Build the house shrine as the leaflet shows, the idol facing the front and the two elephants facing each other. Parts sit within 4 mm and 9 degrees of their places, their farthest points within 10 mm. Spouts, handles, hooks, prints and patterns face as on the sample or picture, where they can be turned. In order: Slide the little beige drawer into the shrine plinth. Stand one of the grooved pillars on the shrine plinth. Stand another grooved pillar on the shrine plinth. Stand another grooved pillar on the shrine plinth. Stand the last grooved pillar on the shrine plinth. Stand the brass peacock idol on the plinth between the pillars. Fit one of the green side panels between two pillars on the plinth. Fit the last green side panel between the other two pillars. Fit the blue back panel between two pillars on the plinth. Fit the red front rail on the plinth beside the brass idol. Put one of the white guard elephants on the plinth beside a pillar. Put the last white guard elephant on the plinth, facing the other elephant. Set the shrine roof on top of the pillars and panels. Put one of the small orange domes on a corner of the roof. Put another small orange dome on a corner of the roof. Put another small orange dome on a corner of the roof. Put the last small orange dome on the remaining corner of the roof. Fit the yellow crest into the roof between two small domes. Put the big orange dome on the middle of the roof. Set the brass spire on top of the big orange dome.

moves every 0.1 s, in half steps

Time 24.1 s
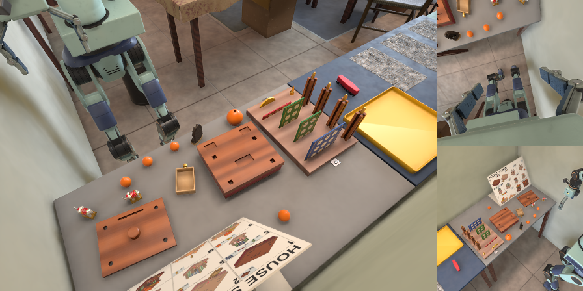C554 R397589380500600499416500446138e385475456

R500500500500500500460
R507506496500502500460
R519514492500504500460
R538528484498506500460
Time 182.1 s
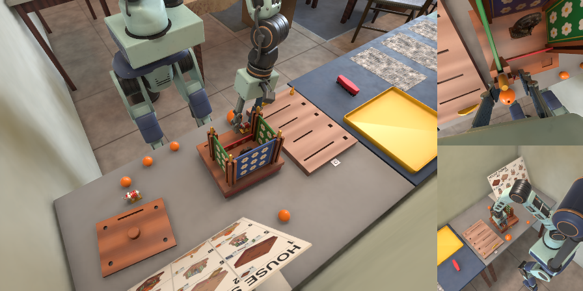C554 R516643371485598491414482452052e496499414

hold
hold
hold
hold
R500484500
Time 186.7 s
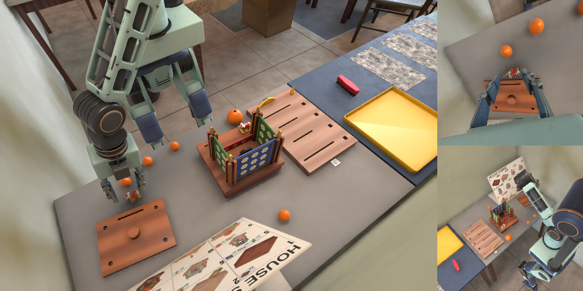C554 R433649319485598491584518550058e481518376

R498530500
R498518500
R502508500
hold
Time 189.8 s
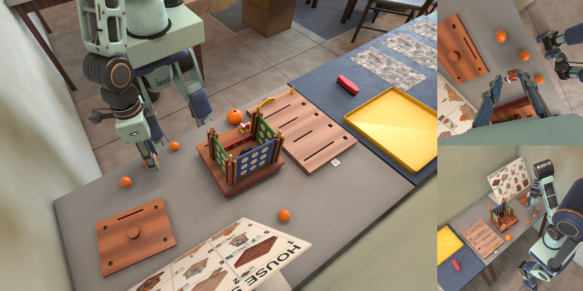C554 R449641340504600494473507596044e458495388

R531496541496426491500
R533494542496426491500
R535494540494426491500
R540494537492424491500
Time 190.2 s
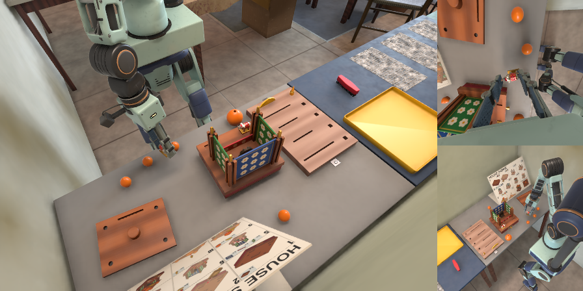C554 R457640350514599495422514561044e448491390

R543492532490426492500
R553490528490428490500
R562490524488426490500
R573488516485426489500
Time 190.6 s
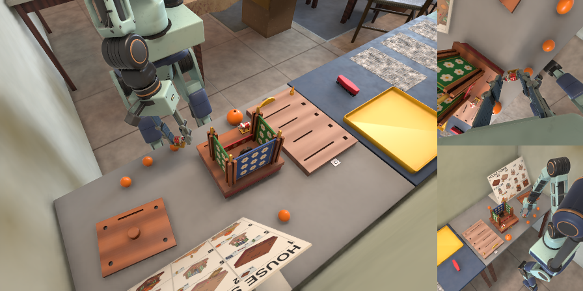C554 R467638356521598497404521517044e442489392

R580484510485428489500
R579484506485436489500
R572488504486444491500
R549500502489462494500
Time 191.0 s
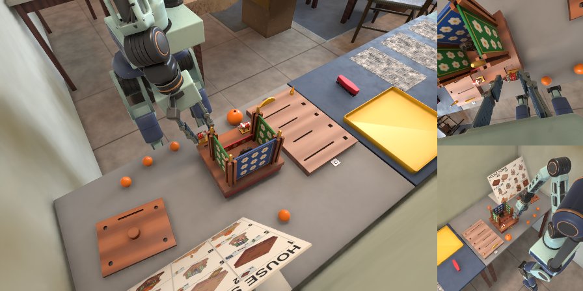C554 R485635357530595499412527461044e441490391

R527512501493478495500
R510518500
R502518500
hold
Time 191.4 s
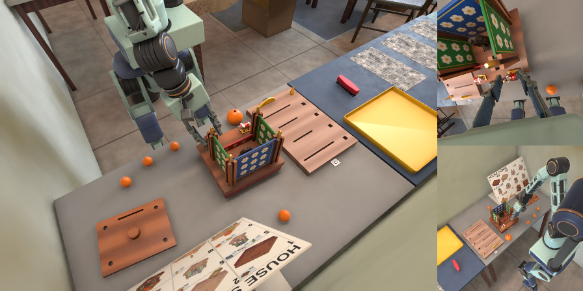C554 R489638358532595499417527451044e440493387

hold
hold
hold
R500502500
R500506500
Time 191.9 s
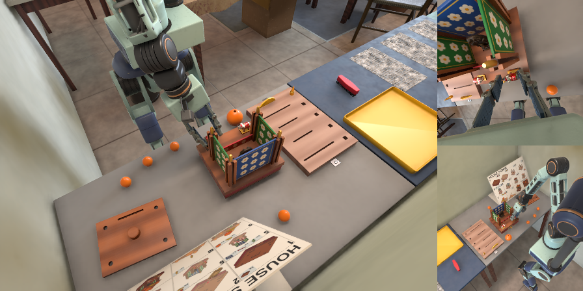C554 R489639358532595499417527452044e440493386

R498508500
R498508500
R500508500
R498506500
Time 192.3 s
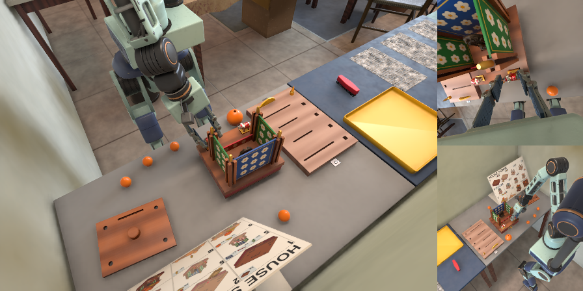C554 R489640358532595499417527452044e440495385

R496502503500500502500
R500502502504500509500
R506504499508500517500
R507506496508500521500
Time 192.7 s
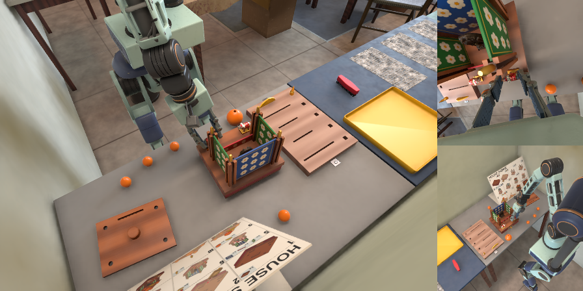C554 R489641358524597503415523453044e447494386

R507506496508500521500
R505506497507500515500
R504508497
R502508498
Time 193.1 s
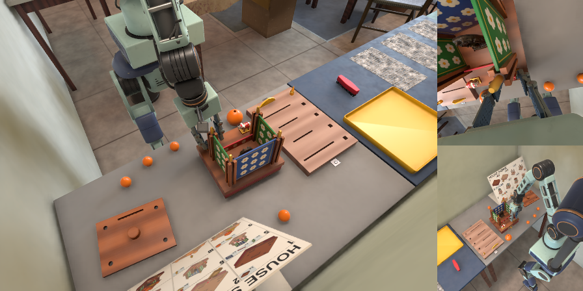C554 R490642357515599507413517454044e459495387

R500500500
hold
hold
hold
hold
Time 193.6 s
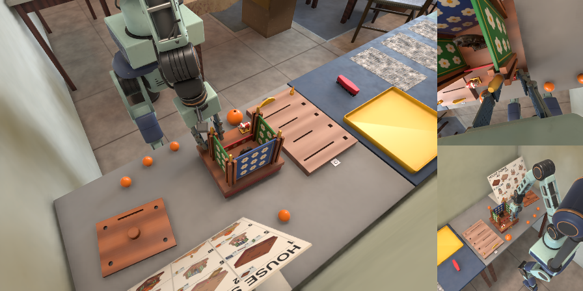C554 R490642357516599507413517454044e459495387

hold
R500500500500500500514
hold
hold
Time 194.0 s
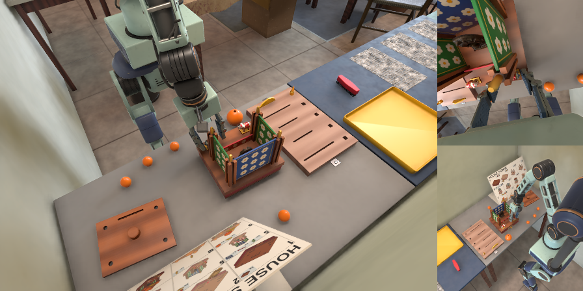C554 R490642357516599507413517454058e459495387

hold
hold
hold
R500482500
R500466500
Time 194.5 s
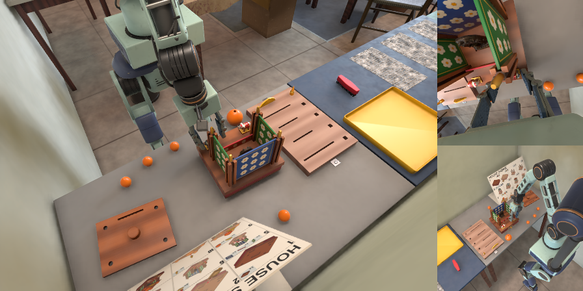C554 R490640357516599507413517453058e459494388

R500464500
R498468498500500502488
R487472495
R476478491
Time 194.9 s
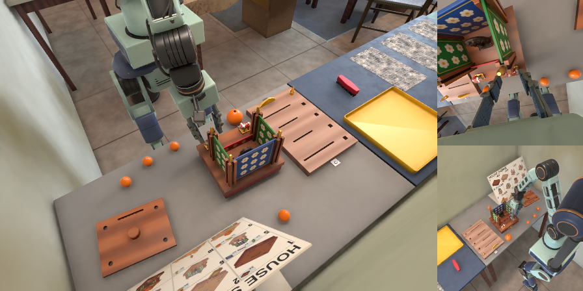C554 R488633356515599507413516453046e457490393

R469490488500502500500
R467500486
R455508479498500502500
R440512467499502504500
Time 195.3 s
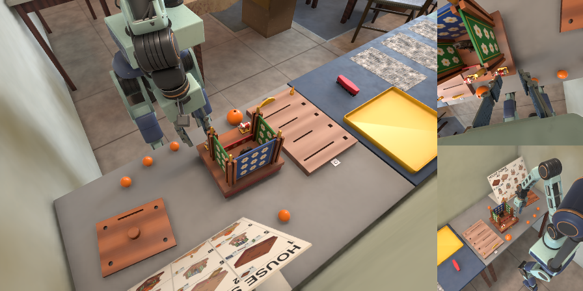C554 R479633352514599506413515454046e453490393

R427514454499502504500
R418514439497502507500
R422512426497504507500
R431510420497504507500
